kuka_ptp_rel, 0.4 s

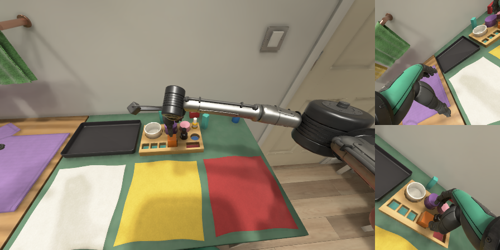R joints 85 24 -85 102 41 -82 78, 531 21 896, 2 2 -100, 100 3 2, 48, tips 15 15 125, 24 78 125, 6 79 126, -10 41 66, -21 39 60. L joints 107 125 -83 136 89 -68 11, 330 432 1010, -1 1 -100, -100 0 1, 96, tips 15 12 123, 21 -106 124, 4 -106 125, -13 -107 122, -28 -104 102. Torso joints 227. Base. Head -5 36. Camera 150 -8 1281, 71 -7 -70, -9 -100 1

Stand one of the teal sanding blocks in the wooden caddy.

R: PTP_REL {A1 2.05, A2 -4.78, A3 -0.11, A4 -12.45, A5 2.73, A6 8.09, A7 -9.56}
R: GRIP(46.0)
R: SET_thumb({thumb_x 0.0, thumb_y 1.1, thumb_z 0.0})
R: SET_middle({middle_x 0.0, middle_y -1.5, middle_z 0.0})
L: PTP_REL {A1 0.03, A2 0.09, A3 0.06, A4 0.10, A5 0.03, A6 -0.04, A7 0.01}
